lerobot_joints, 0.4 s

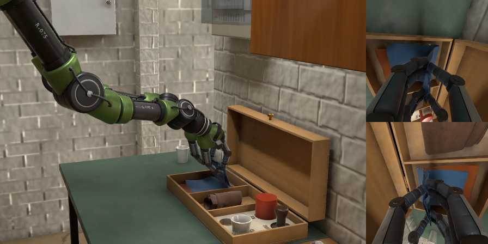R joints -19 25 53 -35 -25 -136, 717 -44 97, 32 4 -95, -95 -1 -32, 0, tips 0 -8 146, 12 6 147, -12 7 148. L joints -19 25 54 -36 -25 -135, 715 48 96, 33 -4 -94, 94 0 33, 0, tips 0 7 146, 12 -5 147, -12 -5 147. Torso joints 772. Base. Camera 91 -1365 586, 35 91 -23, 94 -35 0
{"right_j1.pos": -18.7, "right_j2.pos": 25.2, "right_j3.pos": 53.4, "right_j4.pos": -35.3, "right_j5.pos": -24.7, "right_j6.pos": -136.4, "right_grip.pos": 0, "right_thumb_x.pos": 0.0, "right_thumb_y.pos": -7.9, "right_thumb_z.pos": 146.3, "right_index_x.pos": 11.5, "right_index_y.pos": 5.6, "right_index_z.pos": 147.1, "right_middle_x.pos": -11.5, "right_middle_y.pos": 6.7, "right_middle_z.pos": 147.9, "left_j1.pos": -18.6, "left_j2.pos": 24.5, "left_j3.pos": 54.4, "left_j4.pos": -36.3, "left_j5.pos": -25.0, "left_j6.pos": -135.3, "left_grip.pos": 0, "left_thumb_x.pos": 0.0, "left_thumb_y.pos": 6.8, "left_thumb_z.pos": 145.7, "left_index_x.pos": 11.5, "left_index_y.pos": -5.4, "left_index_z.pos": 147.2, "left_middle_x.pos": -11.5, "left_middle_y.pos": -4.6, "left_middle_z.pos": 147.2, "t1.pos": 771.8, "forward.pos": 0.0, "left.pos": 0.0, "turn_left.pos": 0.0}

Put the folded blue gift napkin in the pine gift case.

{"right_j1.pos": -19.6, "right_j2.pos": 21.7, "right_j3.pos": 55.5, "right_j4.pos": -34.6, "right_j5.pos": -25.8, "right_j6.pos": -136.1, "right_grip.pos": 0, "right_thumb_x.pos": 0.0, "right_thumb_y.pos": 19.2, "right_thumb_z.pos": 130.6, "right_index_x.pos": 11.5, "right_index_y.pos": -15.3, "right_index_z.pos": 136.4, "right_middle_x.pos": -11.5, "right_middle_y.pos": -15.9, "right_middle_z.pos": 136.1, "left_j1.pos": -19.1, "left_j2.pos": 21.0, "left_j3.pos": 56.5, "left_j4.pos": -34.7, "left_j5.pos": -26.0, "left_j6.pos": -136.1, "left_grip.pos": 0, "left_thumb_x.pos": 0.0, "left_thumb_y.pos": -19.1, "left_thumb_z.pos": 130.0, "left_index_x.pos": 11.5, "left_index_y.pos": 14.7, "left_index_z.pos": 136.3, "left_middle_x.pos": -11.5, "left_middle_y.pos": 15.8, "left_middle_z.pos": 135.6, "t1.pos": 771.8, "forward.pos": 0.1, "left.pos": 0.0, "turn_left.pos": 0.0}
